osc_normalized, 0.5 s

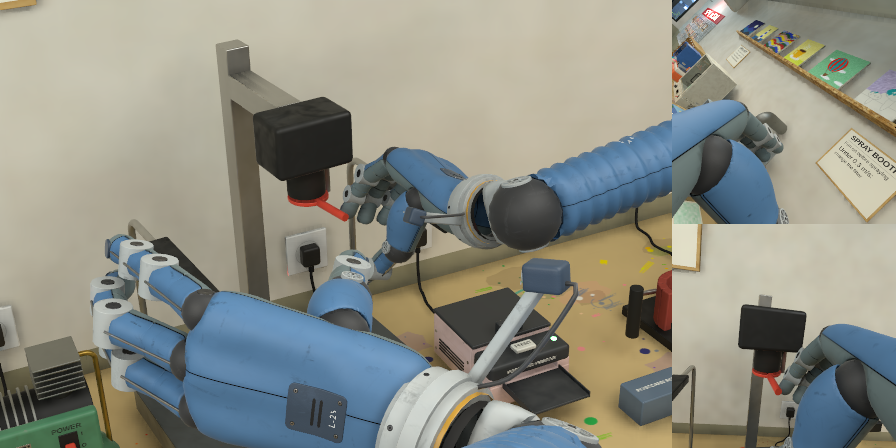R 687 -596 1339, 62 -12 -77, 40 -80 45, 80, tips 26 22 198, 37 128 200, 7 128 200, -22 129 194. L 585 -44 1616, 57 -81 -10, -81 -55 -18, 154, tips 26 17 196, 37 -167 199, 7 -168 200, -22 -169 194. Camera 243 595 2029, 33 -82 -46, -93 -35 -4

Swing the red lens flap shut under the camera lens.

[0.043, 0.041, -0.002, 0.000, 0.000, 0.001, -0.04, 0.000, 0.000, 0.000, 0.004, -0.009, 0.000, 0.000, 0.000, 0.000, 0.000, 0.000, 0.000, -0.002, 0.001, 0.001, 0.000, 0.000, 0.001, -1.00, 0.000, 0.000, 0.000, 0.000, 0.000, 0.000, 0.000, 0.000, 0.000, 0.000, 0.000, 0.000]
